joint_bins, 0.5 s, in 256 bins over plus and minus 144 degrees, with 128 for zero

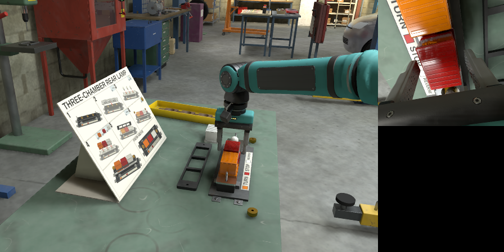R joints 66 -3 106 0 77 47, 288 -515 77, 0 0 -100, 92 -39 0, 66. Camera 604 386 546, -18 -90 -39, -98 18 3

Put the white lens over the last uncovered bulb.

129 129 123 128 132 127 153
